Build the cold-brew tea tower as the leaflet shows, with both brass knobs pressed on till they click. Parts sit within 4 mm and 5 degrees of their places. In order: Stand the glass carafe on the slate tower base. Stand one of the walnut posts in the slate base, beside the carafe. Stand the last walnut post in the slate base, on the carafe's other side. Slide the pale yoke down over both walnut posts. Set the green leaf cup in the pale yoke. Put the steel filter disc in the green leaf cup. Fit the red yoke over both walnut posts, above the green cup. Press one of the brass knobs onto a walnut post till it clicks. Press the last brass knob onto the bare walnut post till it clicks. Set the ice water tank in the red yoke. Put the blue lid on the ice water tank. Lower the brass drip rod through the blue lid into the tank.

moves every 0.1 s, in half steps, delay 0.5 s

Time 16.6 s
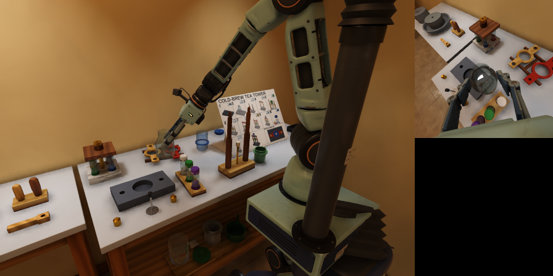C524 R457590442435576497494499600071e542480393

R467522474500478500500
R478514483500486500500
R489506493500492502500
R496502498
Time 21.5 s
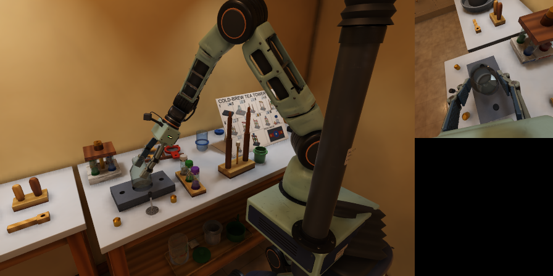C524 R440605425443577472452497588071e521491396

hold
R500500500
R500504500
R500508502
R500510502
R500508502
R500508500
R502510500
R502510500
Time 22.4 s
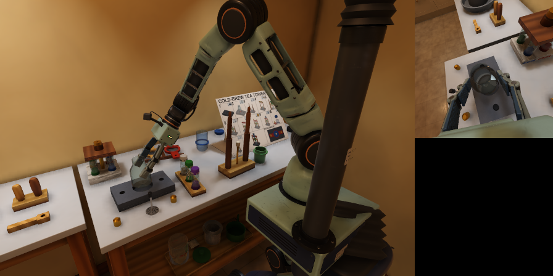C524 R440605425443577472452497588071e521491396

R500510500
R500510500
R500510500
R502512500
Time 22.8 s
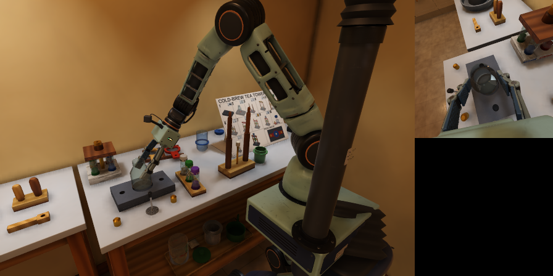C524 R440608425443577472452497588071e519492397

R502514498
R500510496
R500508496
R500510496
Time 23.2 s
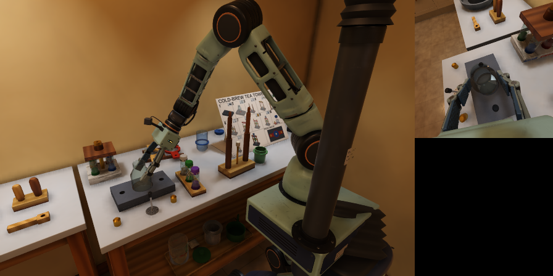C524 R440609426443577472452497588071e518493397

hold
hold
hold
R502502498
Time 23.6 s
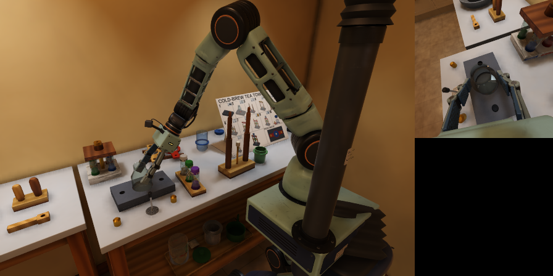C524 R440612426443577472452496588071e517494398

R500504500
R500506502500500500500
R500506502
R502504502
R500504502
